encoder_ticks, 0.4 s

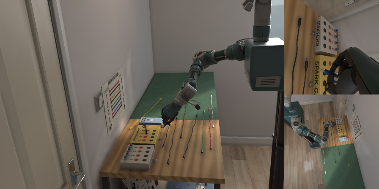R joints 71 37 -103 111 20 -55 37, 521 -22 132, 36 -26 -90, 59 81 0, 0, tips 18 35 106, 19 56 108, 6 44 65, -10 42 58, -22 41 53. Torso joints 874. Base. Camera 318 1413 851, 21 -91 -34, -98 -20 -8
2851,2472,872,3312,2280,1427,2473,0,18,35,106,19,56,108,6,44,65,-10,42,58,-22,41,53,874,0,0,2048

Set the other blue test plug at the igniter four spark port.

2832,2335,852,3230,2113,1326,2450,0,18,38,105,20,52,106,6,44,65,-11,42,58,-21,40,54,874,0,0,2048
